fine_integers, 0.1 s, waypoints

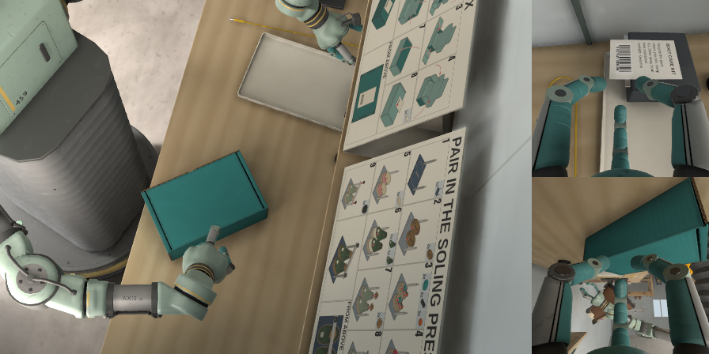R 583 -46 131, -23 60 -77, -94 6 33, 31, tips 0 -24 147, 20 12 147, -20 12 147. L 607 555 98, 77 15 -62, 49 -76 42, 43, tips 0 30 147, 25 -14 147, -25 -15 147. Base. Camera 842 -336 1593, -16 31 -94, 84 54 4
58253,-4594,13054,-17792,21064,9468,3124,0,-2374,14662,2047,1182,14662,-2021,1193,14660,60723,55461,9776,25008,9977,12751,4276,0,3021,14719,2496,-1426,14668,-2526,-1462,14681,0,0,0

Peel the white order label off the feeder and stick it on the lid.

58247,-4687,13063,-17793,21069,9439,3088,0,-2361,14666,2085,1191,14674,-2050,1219,14672,61344,56341,9776,25063,9210,13268,4377,0,3017,14735,2551,-1488,14661,-2611,-1525,14705,-11,-63,-2
